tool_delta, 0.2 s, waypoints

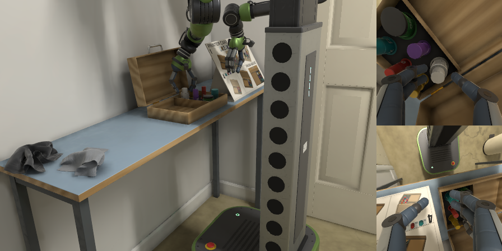R 195 286 1551, -13 98 -16, -60 -21 -77, 41, tips 0 -29 145, 12 28 146, -12 29 147. L -35 365 1547, 6 100 1, -98 6 -21, 45, tips 0 32 145, 12 -31 146, -12 -31 147. Base. Camera 443, -1 33 94, 100 4 0

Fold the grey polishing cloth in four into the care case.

R501500500500500500499t500500500i500500500m500501500 L528507454500500501501t500501500i500500500m500500500 B500500500
